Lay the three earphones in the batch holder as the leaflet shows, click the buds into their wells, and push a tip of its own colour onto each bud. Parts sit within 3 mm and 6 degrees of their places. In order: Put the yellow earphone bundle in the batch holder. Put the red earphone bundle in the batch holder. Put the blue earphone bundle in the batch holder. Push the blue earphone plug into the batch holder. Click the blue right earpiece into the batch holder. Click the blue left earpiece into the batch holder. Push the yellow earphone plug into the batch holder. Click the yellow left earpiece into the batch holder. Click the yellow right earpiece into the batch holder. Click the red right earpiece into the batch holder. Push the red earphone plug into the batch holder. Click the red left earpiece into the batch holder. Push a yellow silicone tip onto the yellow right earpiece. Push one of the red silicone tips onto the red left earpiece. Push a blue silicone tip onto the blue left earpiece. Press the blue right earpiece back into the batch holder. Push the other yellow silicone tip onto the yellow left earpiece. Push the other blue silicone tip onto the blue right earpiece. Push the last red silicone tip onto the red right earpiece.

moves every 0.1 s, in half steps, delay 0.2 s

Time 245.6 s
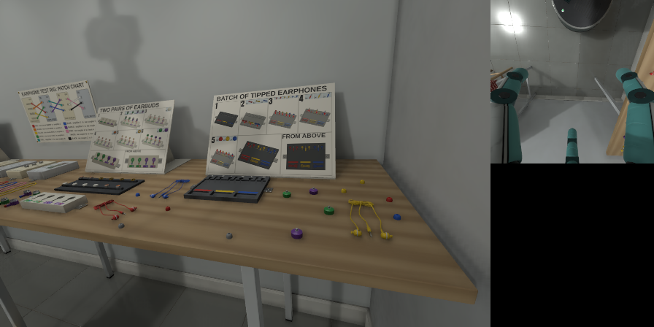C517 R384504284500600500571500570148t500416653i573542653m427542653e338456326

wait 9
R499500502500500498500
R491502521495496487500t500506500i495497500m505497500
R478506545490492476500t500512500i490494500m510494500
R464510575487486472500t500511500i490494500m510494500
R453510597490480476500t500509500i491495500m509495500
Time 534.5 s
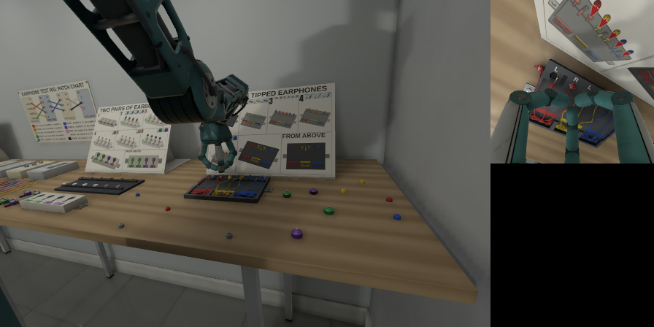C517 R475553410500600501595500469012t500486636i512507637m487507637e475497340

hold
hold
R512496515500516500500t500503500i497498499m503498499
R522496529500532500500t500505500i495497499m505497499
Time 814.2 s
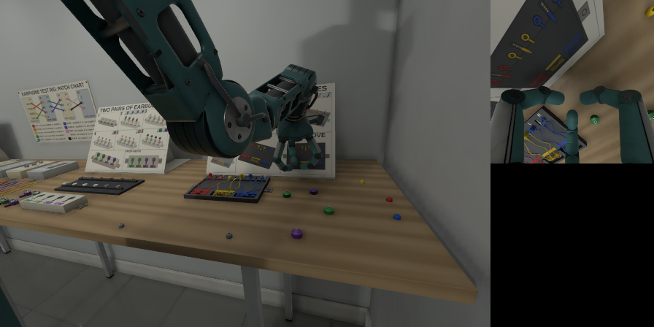C517 R536552394504600508486508401026t500478636i519511637m482511636e490505321

R617500472492550502500
R608500476494540500500t500501500m501499500
R592502479496530499500i499499500
R566508485496518499500
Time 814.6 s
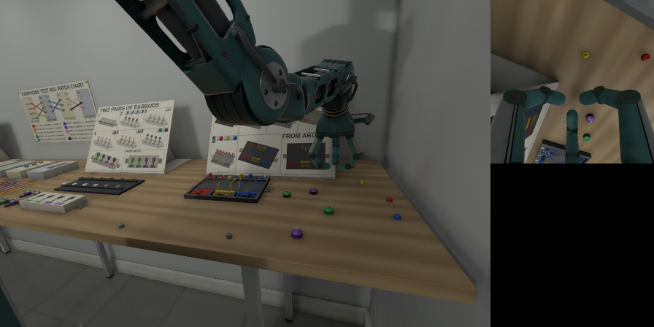C517 R557552389503600502455503411025t500479636i518510637m482510636e500498325

R543514489498510499500
R519510495
hold
hold
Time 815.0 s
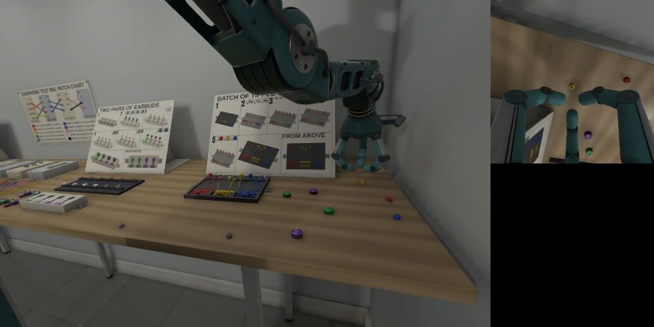C517 R570554386502600499445501417023t500480636i517510637m483510636e510488328

hold
hold
R504524501499500496500
R509548502499500494500
R509550502499500494500
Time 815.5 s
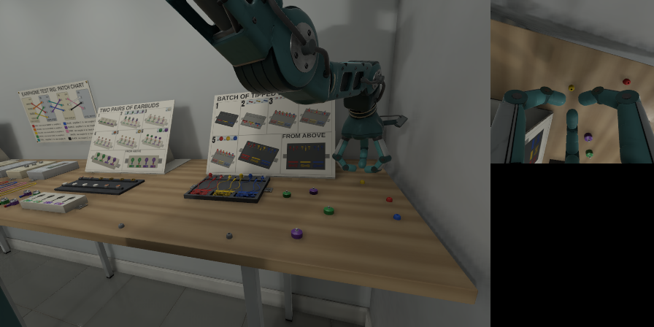C517 R570554386503600499445501417023t500480636i517510637m483510636e510488328

R504536501
R502518500
hold
R500502498m500500501
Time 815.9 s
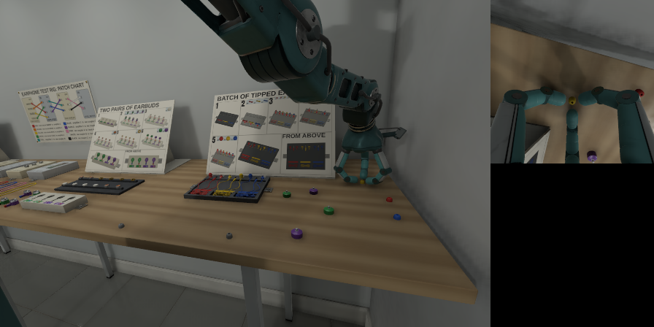C517 R572563386506600498445502417023t500480636i517510637m483510636e512484331

hold
hold
R500504500
R500506500
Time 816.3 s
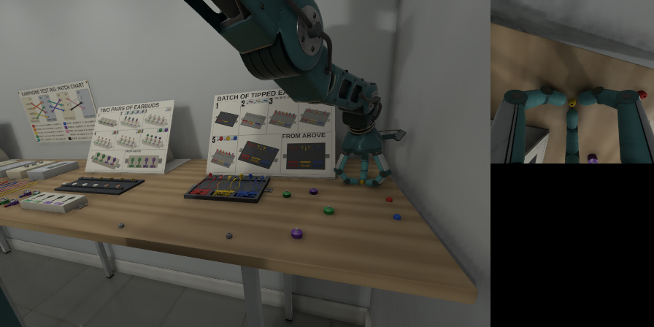C517 R572564386506600499445502417022t500480636i517510637m483510636e512484331

Rm499500502
hold
hold
Rt500505501i496497500m503498502
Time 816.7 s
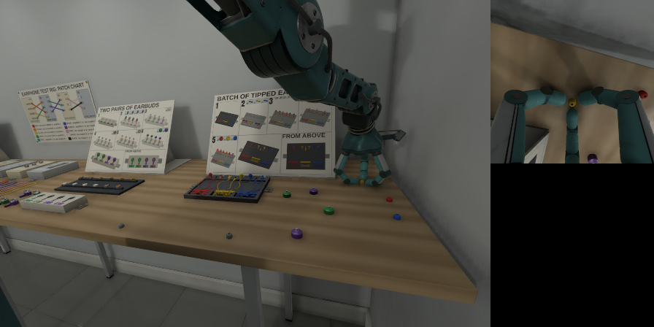C517 R572564386506600499445502417022t500480636i517510637m484509635e513483331

Rm503498501
Rt500505500i496497500m503498501
Rt500504500i495497500m503498501
Rt500504500m503498501
Rt500504500i496497500m503498501
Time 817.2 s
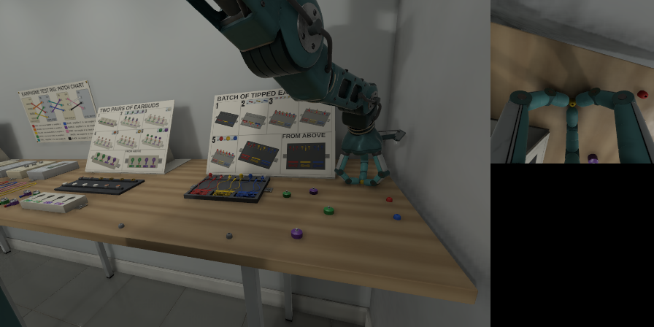C517 R572564386506600499445502417012t500486636i513507637m487507635e513483331

Rt500499500i499500500m499500501
Rt500501499i497498498m502499499
Rt500502497i496498496m504498497
Rt500503498
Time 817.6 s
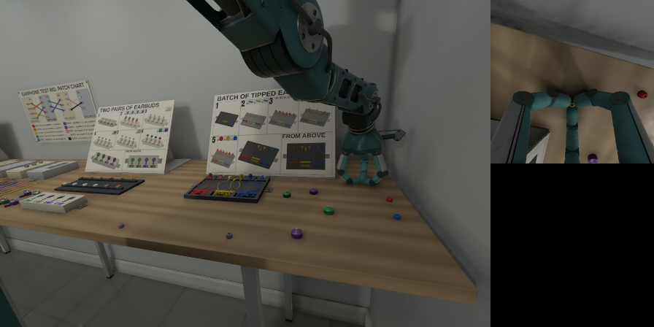C517 R572564386506600499445502417008t500488637i510506637m489506636e513483331

Ri496498497
hold
Ri496498498m503498499
hold
